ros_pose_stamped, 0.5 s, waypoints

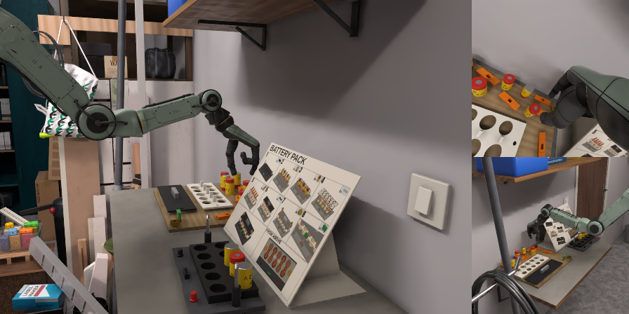R 668 -414 148, -1 1 -100, 65 -76 -1, 25, tips 19 25 149, 19 87 150, 8 52 90, -14 48 79. Base. Camera -422 -1006 453, 85 49 -20, 50 -87 2
pose: {position: {x: 0.6677, y: -0.4139, z: 0.1481}, orientation: {x: -0.939, y: -0.345, z: 0.003, w: 0.004}}
gripper: {position: 0.0253}
thumb: {thumb_x: 0.0194, thumb_y: 0.0252, thumb_z: 0.1489}
index: {index_x: 0.0194, index_y: 0.0871, index_z: 0.1504}
middle: {middle_x: 0.0083, middle_y: 0.0522, middle_z: 0.0895}
ring: {ring_x: -0.0136, ring_y: 0.0482, ring_z: 0.0793}
base: {forward: 0.0000, left: 0.0000, turn_left: 0.000}

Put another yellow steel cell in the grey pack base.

pose: {position: {x: 0.6767, y: -0.4136, z: 0.0688}, orientation: {x: -0.938, y: -0.347, z: -0.001, w: 0.000}}
thumb: {thumb_x: 0.0193, thumb_y: 0.0254, thumb_z: 0.1488}
index: {index_x: 0.0193, index_y: 0.0867, index_z: 0.1504}
middle: {middle_x: 0.0083, middle_y: 0.0523, middle_z: 0.0897}
ring: {ring_x: -0.0136, ring_y: 0.0482, ring_z: 0.0794}
